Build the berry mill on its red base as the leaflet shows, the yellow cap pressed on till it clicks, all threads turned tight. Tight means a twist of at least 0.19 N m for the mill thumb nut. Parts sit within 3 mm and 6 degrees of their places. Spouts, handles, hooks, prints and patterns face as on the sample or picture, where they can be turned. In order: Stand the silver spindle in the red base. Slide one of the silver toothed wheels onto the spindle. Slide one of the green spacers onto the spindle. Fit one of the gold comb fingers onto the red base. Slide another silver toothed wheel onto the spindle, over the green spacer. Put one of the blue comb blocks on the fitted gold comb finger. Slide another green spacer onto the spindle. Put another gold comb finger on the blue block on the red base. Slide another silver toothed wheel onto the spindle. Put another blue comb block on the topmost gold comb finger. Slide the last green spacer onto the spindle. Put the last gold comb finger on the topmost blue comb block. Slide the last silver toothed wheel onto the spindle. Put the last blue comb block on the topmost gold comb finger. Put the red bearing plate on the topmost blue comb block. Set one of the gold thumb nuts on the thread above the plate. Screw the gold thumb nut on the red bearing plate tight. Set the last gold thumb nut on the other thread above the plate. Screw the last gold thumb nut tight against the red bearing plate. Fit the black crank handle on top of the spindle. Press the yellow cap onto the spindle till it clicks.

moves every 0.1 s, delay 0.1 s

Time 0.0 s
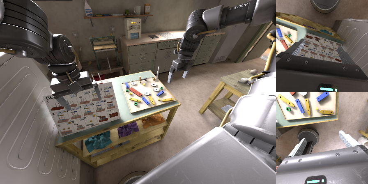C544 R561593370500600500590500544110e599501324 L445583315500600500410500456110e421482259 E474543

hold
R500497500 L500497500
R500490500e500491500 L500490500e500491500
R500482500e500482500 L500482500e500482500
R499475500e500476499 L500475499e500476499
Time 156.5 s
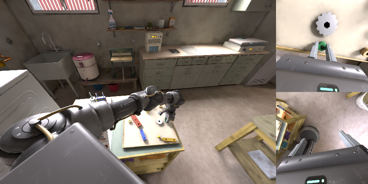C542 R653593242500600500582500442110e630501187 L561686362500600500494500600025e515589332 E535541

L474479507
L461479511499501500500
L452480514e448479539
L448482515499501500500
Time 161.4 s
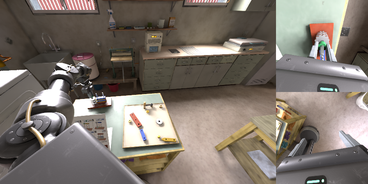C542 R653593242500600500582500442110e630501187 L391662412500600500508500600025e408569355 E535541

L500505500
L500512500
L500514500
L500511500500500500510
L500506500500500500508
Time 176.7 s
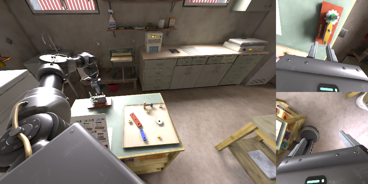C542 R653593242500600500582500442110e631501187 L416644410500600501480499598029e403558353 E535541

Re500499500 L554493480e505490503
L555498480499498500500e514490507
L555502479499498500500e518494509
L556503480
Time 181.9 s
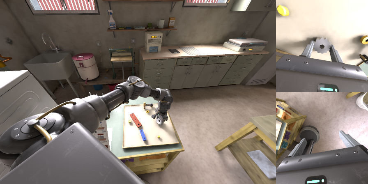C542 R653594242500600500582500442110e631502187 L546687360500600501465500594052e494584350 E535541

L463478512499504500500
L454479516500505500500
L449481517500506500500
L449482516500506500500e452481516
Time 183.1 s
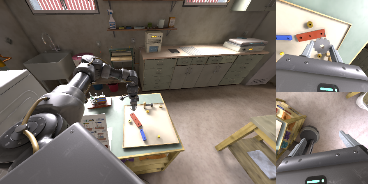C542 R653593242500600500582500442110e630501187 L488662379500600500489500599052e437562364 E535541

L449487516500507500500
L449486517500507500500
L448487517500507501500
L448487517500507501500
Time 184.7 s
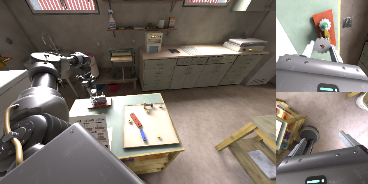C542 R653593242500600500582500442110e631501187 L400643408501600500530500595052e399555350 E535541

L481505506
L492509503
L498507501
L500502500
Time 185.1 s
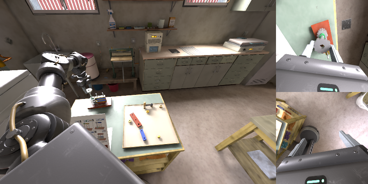C542 R653593242500600500582500442110e630501187 L391645411500600500533500594052e403557353 E535541

hold
hold
L501507500
L501515500e503513502
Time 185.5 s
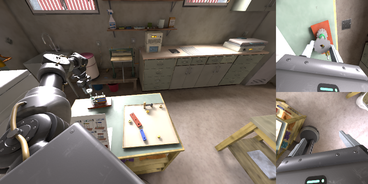C542 R653593242500600500582500442110e631501187 L391645412500600500533500594052e404558353 E535541

L500521500
L499523500
L500523500
L500523500
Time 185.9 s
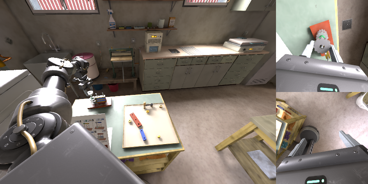C542 R653593242500600500582500442110e630501187 L391652412500600500533500594052e405563354 E535541

L500519500
L500514500
L501507499
hold
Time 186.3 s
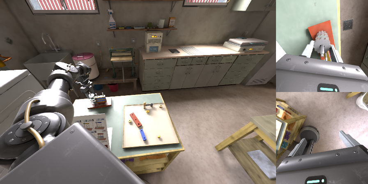C542 R653593242500600500582500442110e630501187 L391661412500600500533500594052e408569355 E535541

hold
hold
L500503500
L500506500500500499510
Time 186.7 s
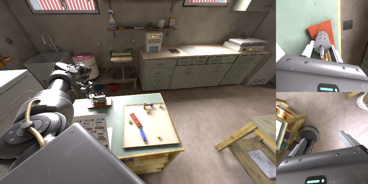C542 R653592242500600500582500442110e630501187 L391662412500600500533500594052e408569355 E535541

L500505500500500499509
hold
hold
hold
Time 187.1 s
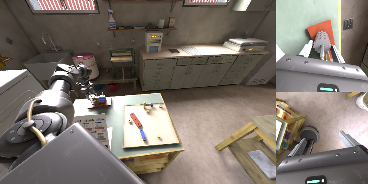C542 R653592242500600500582500442110e630501187 L391664411501600500533500594061e408571355 E535541

hold
hold
L500490500
L500479500
L500470500
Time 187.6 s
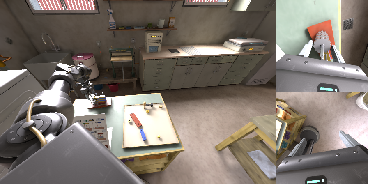C542 R653593242500600500582500442110e630501187 L391662411501600500533500594061e408569355 E535541

L501469498
L510475493500502500500
L521484486500504500500
L533491478500506500500
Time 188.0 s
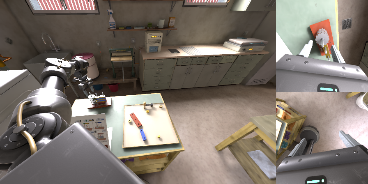C542 R653593242500600500582500442110e630501187 L393651411501600500534500594061e402561353 E535541

L542496471500508500500
L547499468500509500500
L548502469499509500474e491497493
L548504469499510500500e497497498
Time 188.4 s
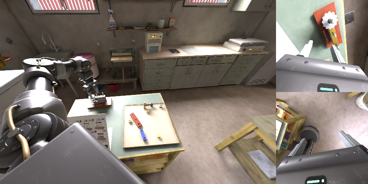C542 R653592242500600500582500442110e631501187 L409648400500600501544499590061e391558345 E535541

L549505468499510499500e502498500
L547506468499510499500
L546506469499511499500
L548507468500511500500
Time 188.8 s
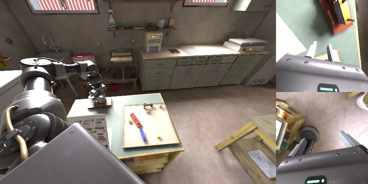C542 R653593242500600500582500442110e630501187 L429650387500600500556500583035e391558345 E535541

L548507468500511500500
L547508469499511500500
L547509469499512499500e528500518
L546509469499512499500e532500520
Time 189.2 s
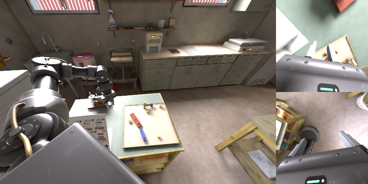C542 R653593242500600500582500442110e630501187 L449653373500600501569500572035e399559351 E535541

L546509469500511500500e538501520
L546510469500511500500
L546510469500511500500
L547512469499511500500
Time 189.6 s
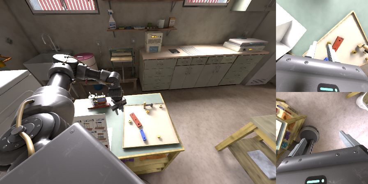C542 R653593242500600500582500442110e631501187 L468657360500600501580500560035e415560359 E535541

L546513469499510500500
L545514470500510499500
L545514470500510499500e557512506
L544517470500509500500e559513503
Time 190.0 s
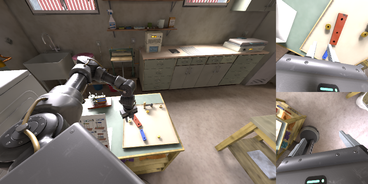C542 R653593242500600500582500442110e630501187 L487663347500600500588500547035e437565364 E535541

L542518472500508500500
L536520476500507500500
L529520481500506499500
L518518488500505499500
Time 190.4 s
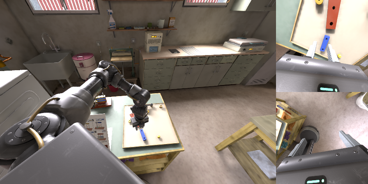C542 R653593242500600500582500442110e630501187 L504671335500600500593500536035e460572364 E535541

L508514494
L502508498500501500500
L501503500
hold
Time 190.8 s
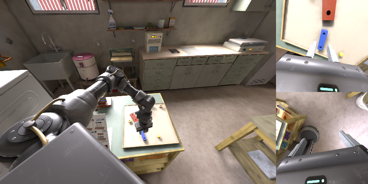C542 R653593242500600500582500442110e631501187 L510677332500600500595500531035e466577362 E535541

hold
L500508500
L499516500
L499521499
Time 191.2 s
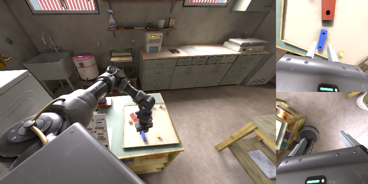C542 R653593242500600500582500442110e630501187 L510678332500600500595500531035e466578362 E535541

L500521500
L500518500
L500512500
L500506500
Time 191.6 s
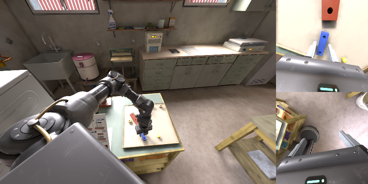C542 R653593242500600500582500442110e630501187 L510686332500600500595500531035e467584360 E535541

hold
hold
L499500500500500500465
hold
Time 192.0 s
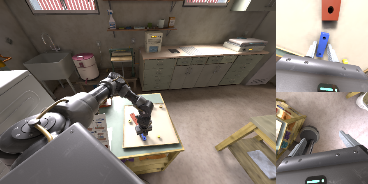C542 R653593242500600500582500442110e630501187 L510688332500600500595500531035e467585360 E535541

hold
hold
hold
hold
L500491500e501490503
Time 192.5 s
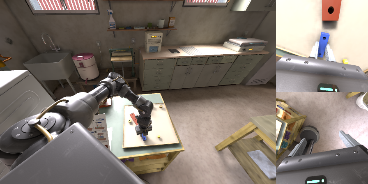C542 R653593242500600500582500442110e630501187 L510688332500600500595500531022e467585360 E535541

L498482501
L490476508500496500500
L480476516500492500500
L469477526500489500500
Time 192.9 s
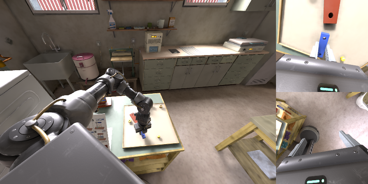C542 R653593242500600500582500442110e630501187 L508682333500600500594500533022e464580362 E535541

L462479532499486501500
L458480534499484501500
L458481534500483501500e449479500
L458483534500483501500e452482496
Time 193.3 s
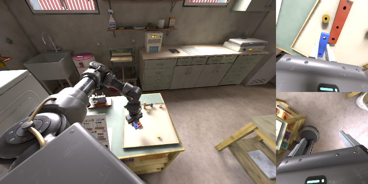C542 R653593242500600500582500442110e631501187 L494673345500600499586501551022e445572364 E535541

L458483535500482501500e450484493
L458484535500481500500e453486490
L457485535499481500500e458486489
L457485535499481501500
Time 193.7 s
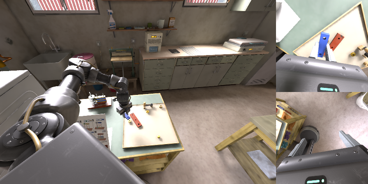C542 R653593242500600500582500442110e631501187 L476666360499600499570501572022e424566362 E535541

L457486535500480501500
L459486534500480501500
L458487534499480501500
L458486535500481500500
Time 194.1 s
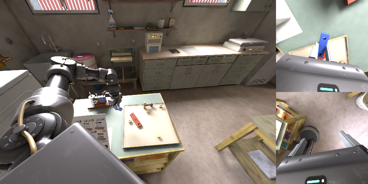C542 R653593242500600500582500442110e630501187 L456659377499600497543503590022e410561356 E535541

L458487535500481500500
L457488536500481501500
L457488536499481501500e497494499
L457489536499482501500e502494502
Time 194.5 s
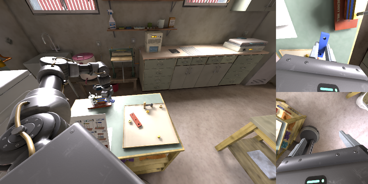C542 R653593242500600500582500442110e631501187 L438654392500600496516504599022e403560353 E535541

L458490536500483501500e507497505
L458491535500485501500
L460493534500486500500
L465498528500489501500
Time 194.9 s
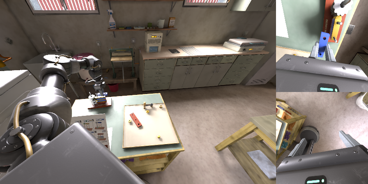C542 R653593242500600500582500442110e630501187 L420649407501600495492505600022e405558354 E535541

L474501522500492501500
L485506514500495501500
L494509507
L498507502
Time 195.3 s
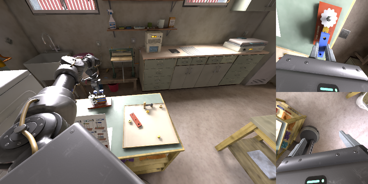C542 R653593242500600500582500442110e631501187 L411650415501600495482506598022e417563359 E535541

L499503500
hold
hold
hold
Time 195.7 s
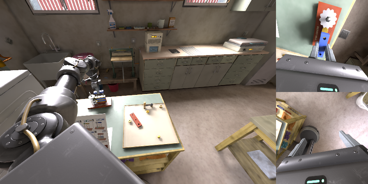C542 R653593242500600500582500442110e631501187 L410652415501600495481505598022e419564360 E535541

hold
L500501500
L500502500
L500503500
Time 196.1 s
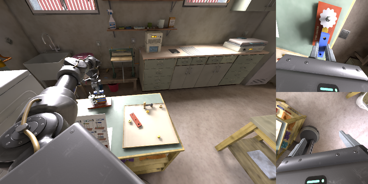C542 R653593242500600500582500442110e630501187 L410652415501600495482505598022e419565360 E535541

L500504500
L500505500
L500505500
L500505500
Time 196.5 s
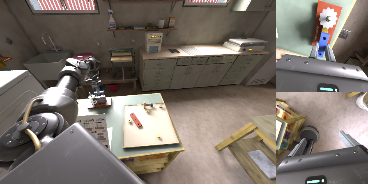C542 R653593242500600500582500442110e630501187 L410654415501600495482505598022e420566360 E535541

L500506500
L500506500
L500504500
L500502500
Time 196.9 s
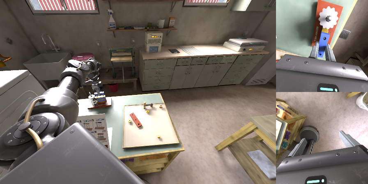C542 R653593242500600500582500442110e631501187 L410657415501600495482505598022e421568360 E535541

L500501500
L500501500
L500502500
hold
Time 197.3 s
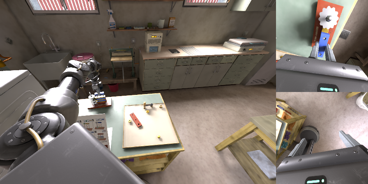C542 R653593242500600500582500442110e630501187 L410657415501600495482505598022e421568360 E535541

L500501500
L500502500
hold
hold
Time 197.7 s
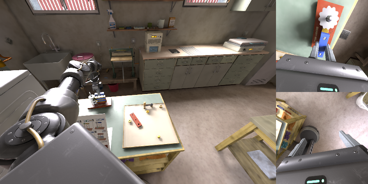C542 R653593242500600500582500442110e630501187 L410658415501600495482505598022e421569360 E535541

hold
L500507500503500501500
L500513500506499501500
L499514499
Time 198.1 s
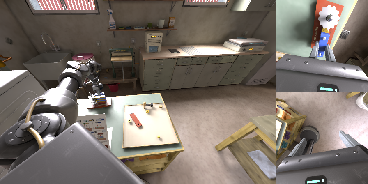C542 R653593242500600500582500442110e630501187 L410660415500600497481503598022e419569360 E535541

L499512499502500500510
L500507500500501500507
L500503500
L500500500500500500500
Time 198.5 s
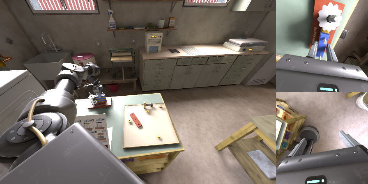C542 R653593242500600500582500442110e631501187 L410664415500600500481500598031e415571358 E535541

hold
hold
hold
hold
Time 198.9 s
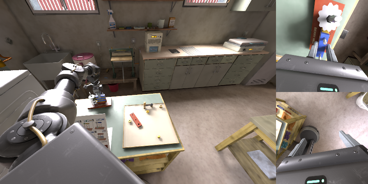C542 R653593242500600500582500442110e631501187 L410664415500600500481500598029e415571358 E535541

hold
hold
hold
hold
L500489500
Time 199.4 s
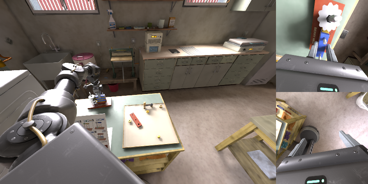C542 R653593242500600500582500442110e630501187 L410664415500600500481500598029e415571358 E535541

L501477500500501500500
L505462497500505500500
L511454493500510500500
L521456487500513500500e479468491
